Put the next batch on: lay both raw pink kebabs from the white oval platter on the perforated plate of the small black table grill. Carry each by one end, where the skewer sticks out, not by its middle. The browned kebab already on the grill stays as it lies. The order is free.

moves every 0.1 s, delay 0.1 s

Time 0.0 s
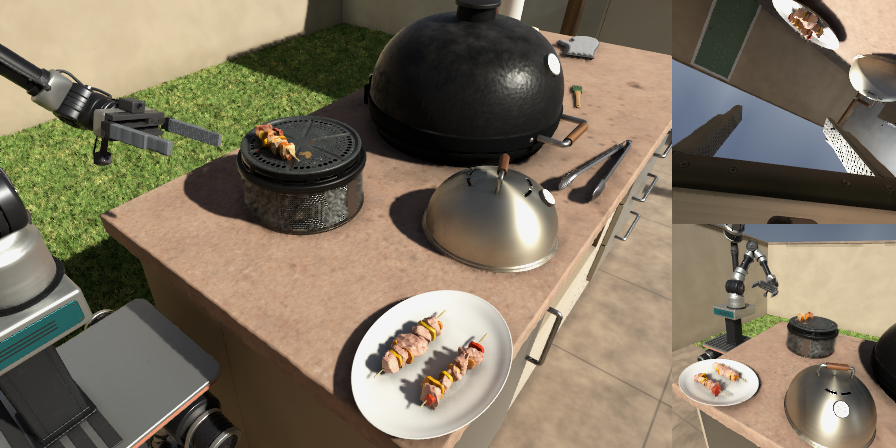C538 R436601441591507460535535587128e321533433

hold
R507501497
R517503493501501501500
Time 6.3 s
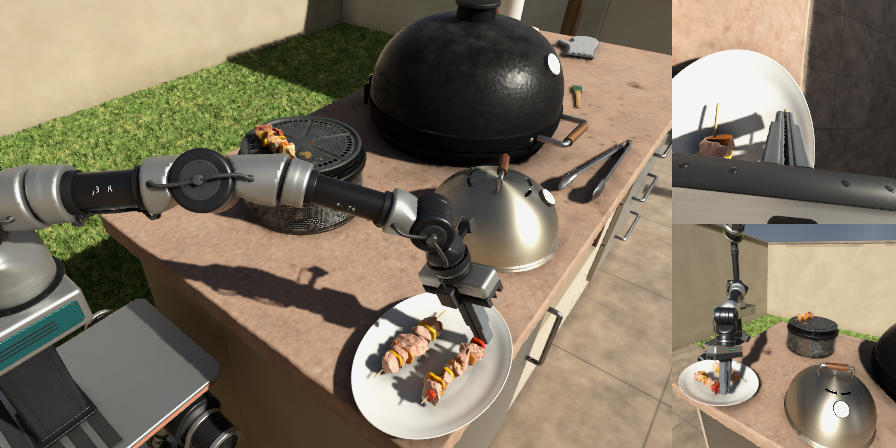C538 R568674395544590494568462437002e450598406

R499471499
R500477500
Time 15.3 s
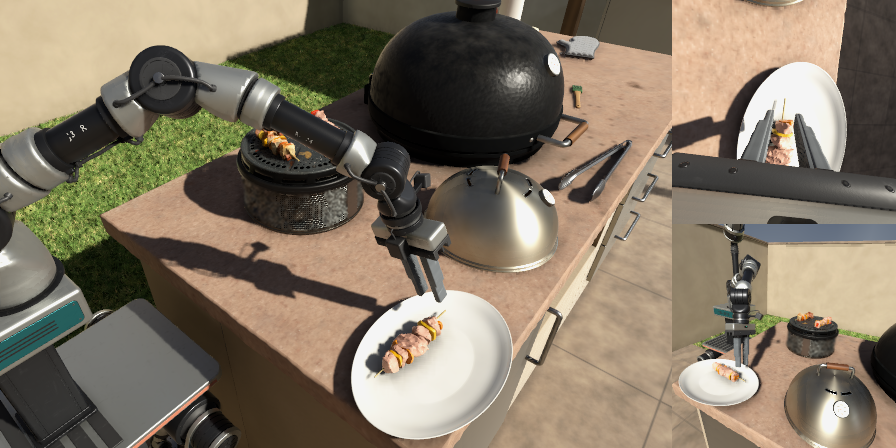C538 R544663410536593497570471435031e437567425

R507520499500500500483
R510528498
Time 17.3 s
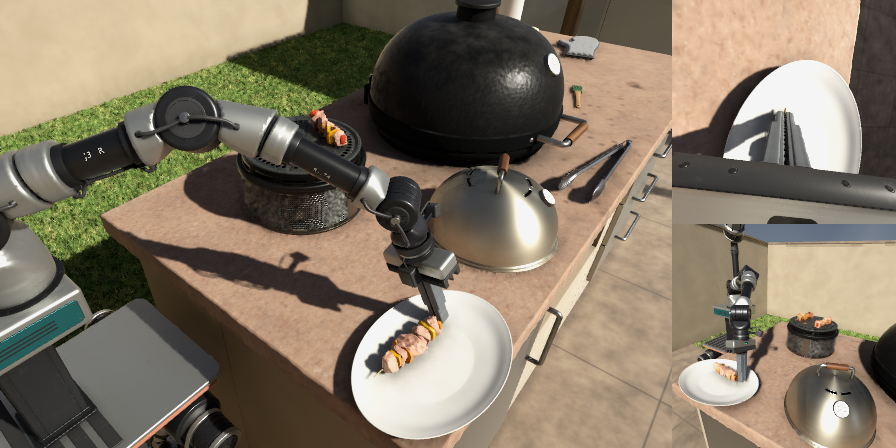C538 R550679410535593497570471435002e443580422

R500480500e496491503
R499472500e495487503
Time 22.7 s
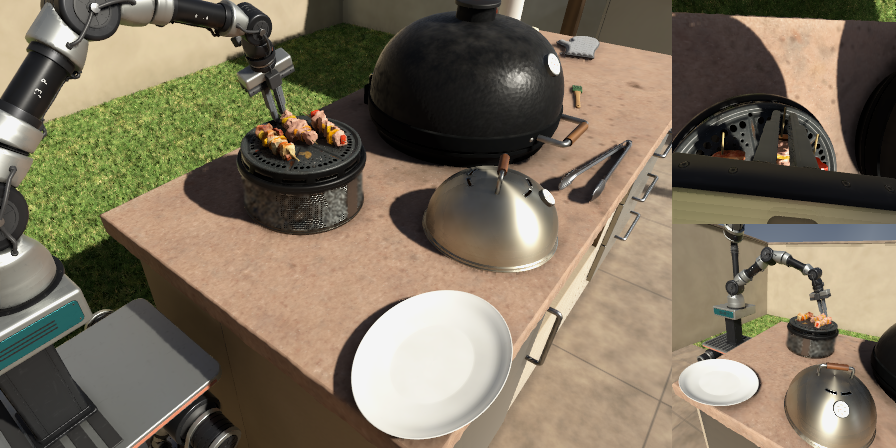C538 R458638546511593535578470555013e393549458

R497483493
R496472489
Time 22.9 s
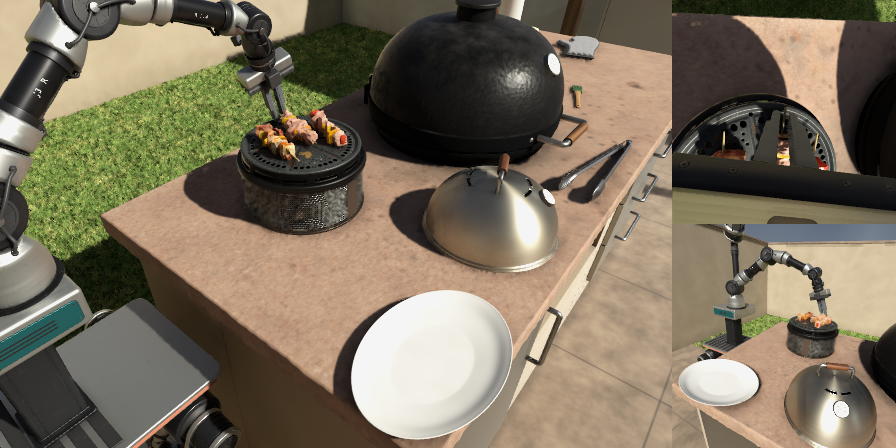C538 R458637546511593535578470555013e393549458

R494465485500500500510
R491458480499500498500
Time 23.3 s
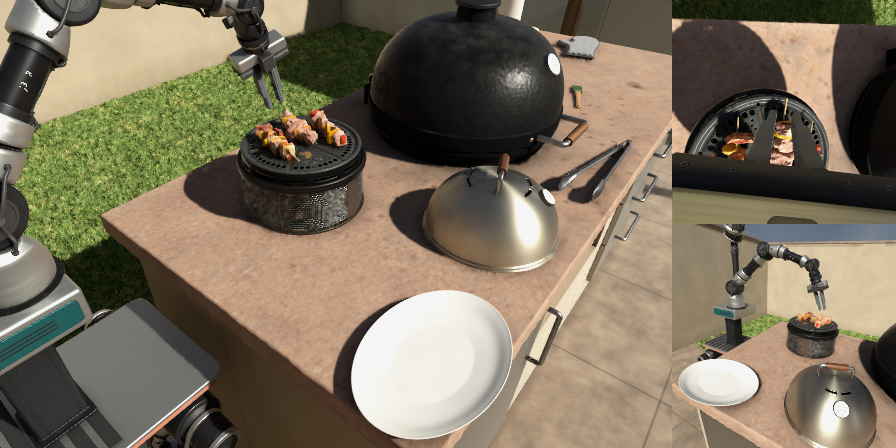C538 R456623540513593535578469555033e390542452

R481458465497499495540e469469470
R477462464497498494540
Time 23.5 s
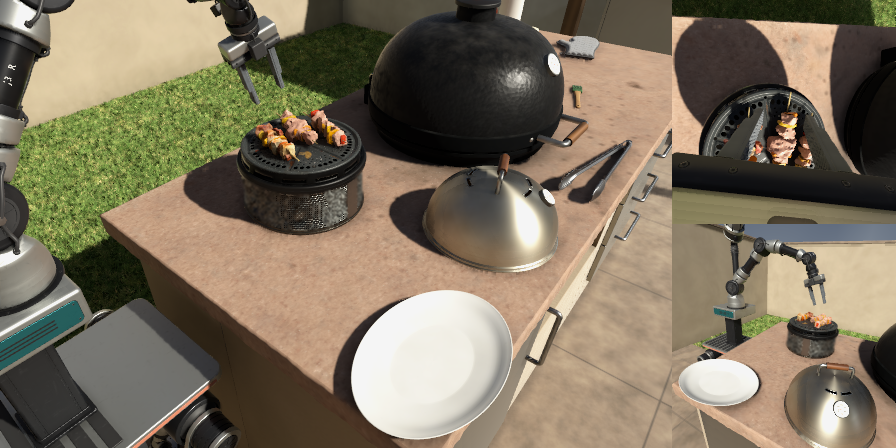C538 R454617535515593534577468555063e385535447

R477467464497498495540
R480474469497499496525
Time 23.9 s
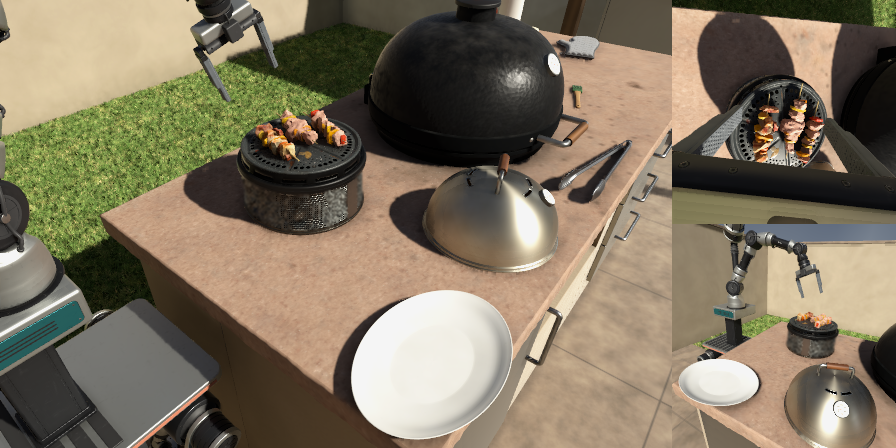C538 R446604522521593532573464558128e375525434

hold
hold
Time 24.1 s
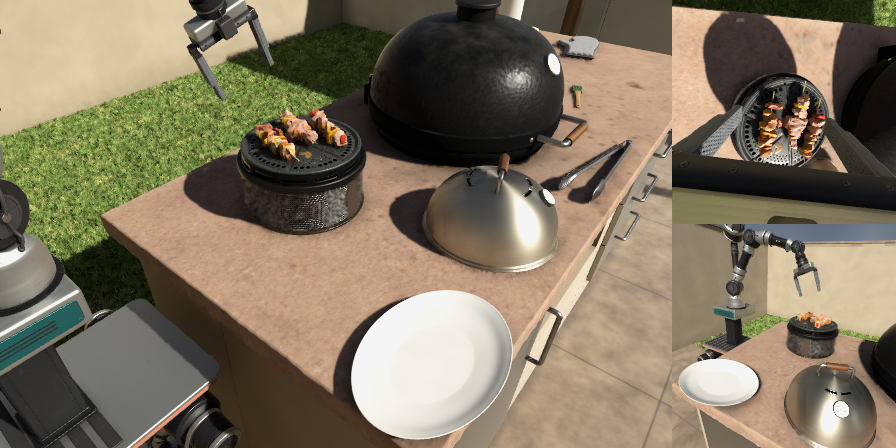C538 R444602519521593531573464558128e373523431

hold
hold
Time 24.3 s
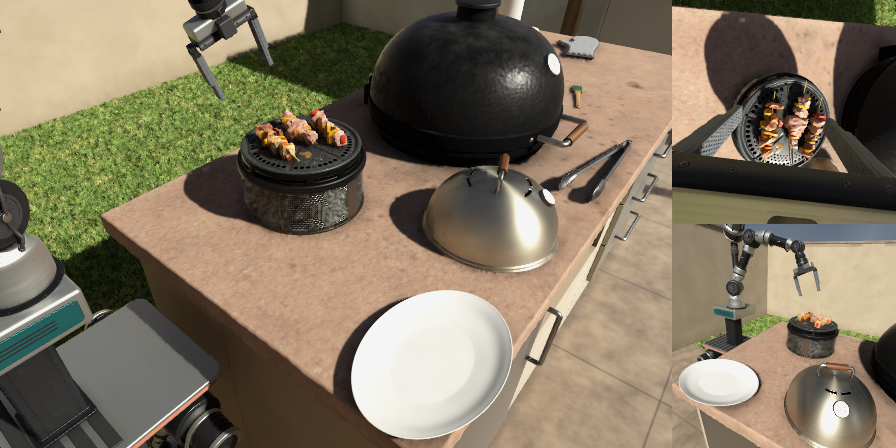C538 R444602519521593531573464558128e373523431

hold
hold
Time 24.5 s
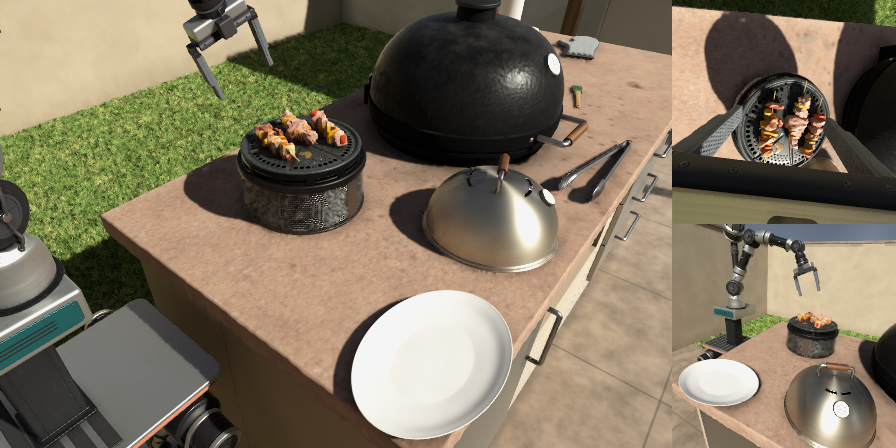C538 R444602519521593531573464558128e373523431

hold
hold
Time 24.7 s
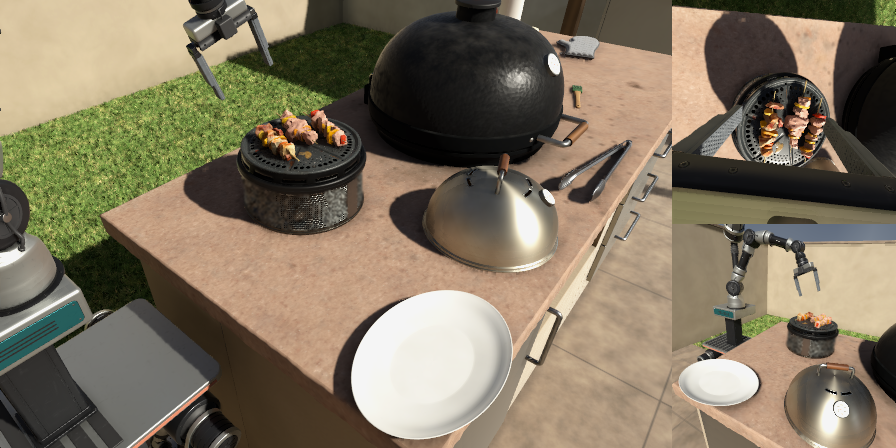C538 R444602519521593531573464558128e373523431

hold
hold
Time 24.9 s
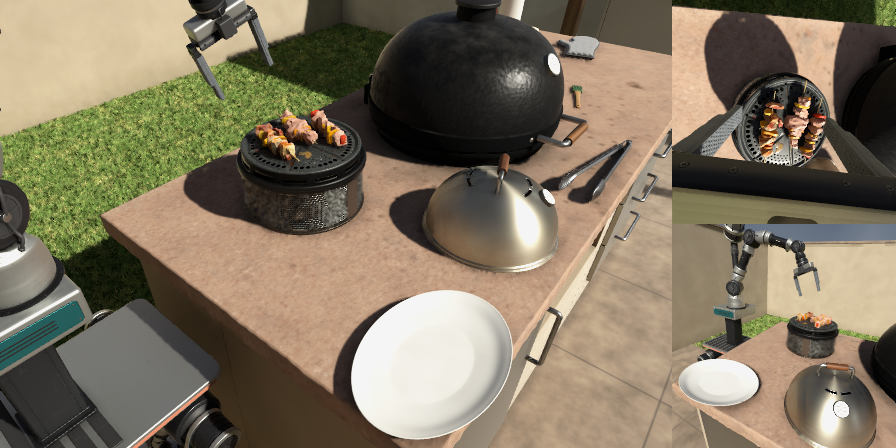C538 R444602519521593531573464558128e373523431

hold
hold
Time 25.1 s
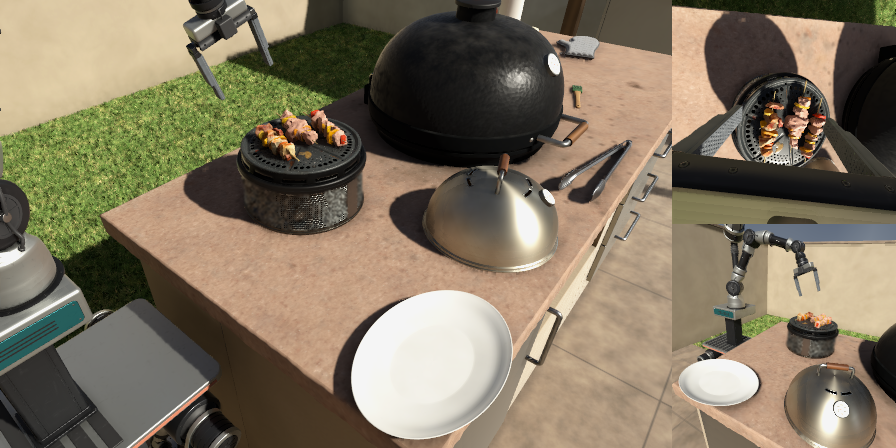C538 R444602519521593531573464558128e373523431

hold
hold
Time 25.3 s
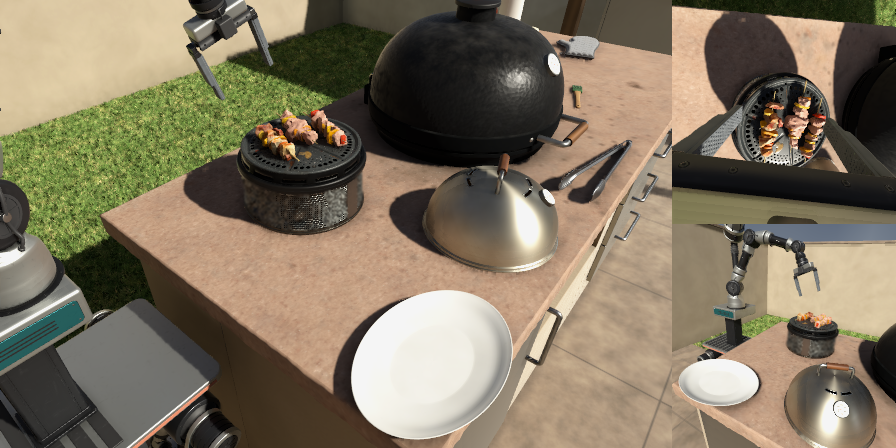C538 R444602519521593531573464558128e373523431

hold
hold
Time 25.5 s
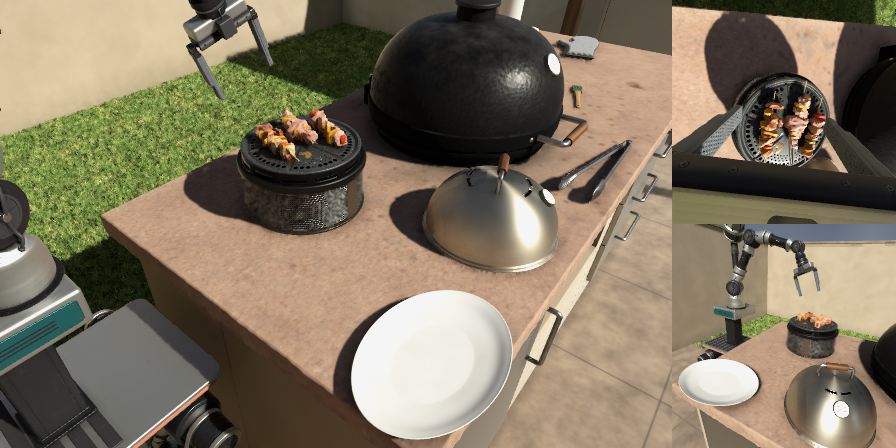C538 R444602519521593531573464558128e373523431

done
